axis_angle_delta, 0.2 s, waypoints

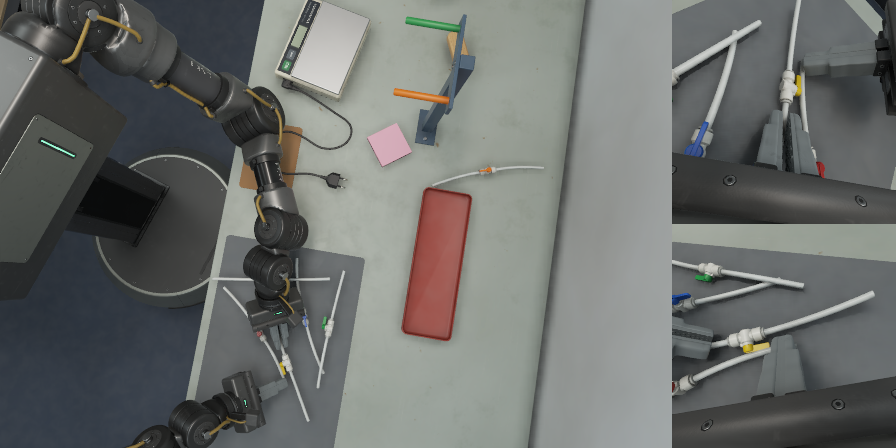R 579 -158 18, 53 52 -67, 70 -71 -1, 0. L 538 -78 19, 40 -64 -65, -69 -68 25, 5. Base. Camera 576 93 1175, -4 10 -99, 89 46 1

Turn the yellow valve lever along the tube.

right position: 0.0 0.0 0.0; gripper: 0.0
left position: 0.1 0.1 -0.1; rotation: -0.89 -0.45 0.00 0.5; gripper: 2.0
base: 0.0 0.0 0.0
